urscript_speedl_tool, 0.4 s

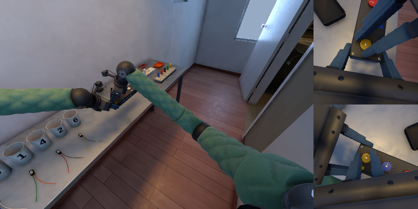R -247 449 562, -51 86 6, -3 -9 100, 19. L -251 479 552, 33 70 63, 84 8 -53, 60. Camera 581, 0 66 76, 100 0 0

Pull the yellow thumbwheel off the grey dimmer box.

speedl(in_tool([0.008, 0.000, -0.019, 0.00, 0.00, 0.00]), a=5) # right
rq_move(255) # right
speedl(in_tool([-0.001, -0.001, 0.000, 0.00, 0.00, 0.00]), a=5) # left
rq_move(140) # left
